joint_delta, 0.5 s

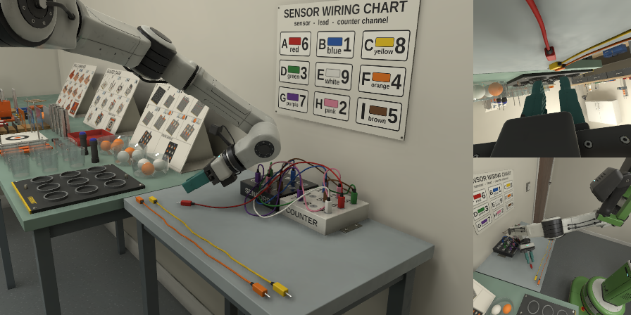R joints -43 81 126 67 -79 -109 17, 709 224 56, -60 59 -54, -70 -71 1, 21. Torso joints 482. Base. Camera 288 -680 418, 50 82 -28, 85 -53 0

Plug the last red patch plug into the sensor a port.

R503493502493507504501500 B500500500
